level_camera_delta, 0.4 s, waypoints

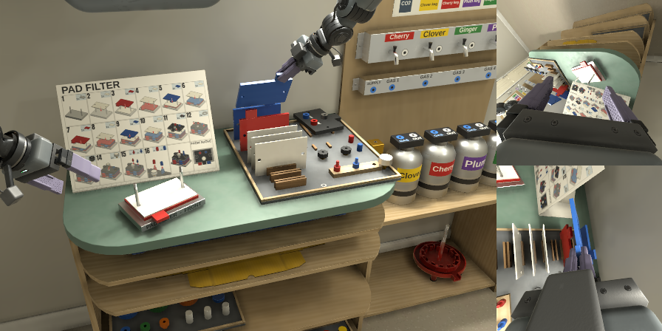R 93 476 1309, -67 70 25, -24 -52 82, 8. L -347 491 779, 49 73 47, -87 43 25, 94. Base. Camera 735, -1 51 86, 100 1 0

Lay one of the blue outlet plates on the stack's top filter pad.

R483506420527491514492 L500500500 B500500500
